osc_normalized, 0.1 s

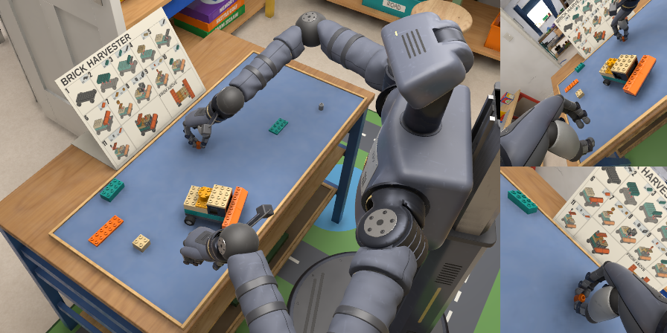R 599 -177 772, 0 0 -100, 98 -19 0, 10, tips 15 33 125, 24 57 126, 6 60 126, -10 40 66, -22 39 60. L 424 247 881, -1 0 -100, -90 43 0, 23, tips 15 -28 125, 23 -66 125, 6 -66 125, -10 -41 66, -21 -40 59. Base. Camera 191 772 1859, 17 -63 -76, -97 -25 0

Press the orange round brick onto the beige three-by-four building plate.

[0.000, 0.000, 0.000, 0.000, 0.000, 0.000, 1.00, 0.003, 0.035, -0.017, -0.003, -0.017, -0.008, -0.003, -0.016, -0.008, 0.000, 0.000, -0.006, 0.003, 0.000, -0.006, 0.000, 0.000, 0.000, 0.000, 0.000, 0.000, 0.52, 0.000, 0.000, 0.000, 0.000, 0.000, 0.000, 0.000, 0.000, 0.000, 0.000, 0.000, 0.000, 0.000, 0.000, 0.000, 0.000, 0.000, 0.000]
